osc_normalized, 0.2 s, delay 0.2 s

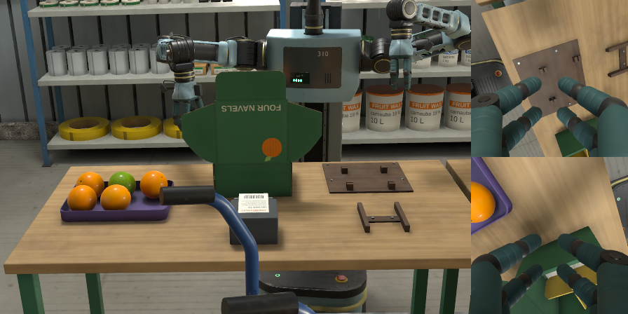R 514 -339 177, 8 7 -99, -94 34 -5, 16, tips 19 -16 131, 19 16 131, -19 16 131, -19 -15 131. L 376 274 271, 24 3 -97, 96 -15 23, 16, tips 19 16 131, 19 -16 131, -19 -16 131, -19 16 131. Base. Camera 2299 110 792, -92 -16 -36, -16 99 -3

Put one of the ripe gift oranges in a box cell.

[-0.006, 0.017, 0.009, -0.005, -0.001, 0.000, 0.73, 0.000, 0.000, 0.000, 0.000, 0.000, 0.000, 0.000, 0.000, 0.000, 0.000, 0.000, 0.000, -0.005, 0.017, -0.003, -0.004, -0.001, 0.000, 0.71, 0.000, 0.000, 0.000, 0.000, 0.000, 0.000, 0.000, 0.000, 0.000, 0.000, 0.000, 0.000, 0.043, -0.085, 0.019]
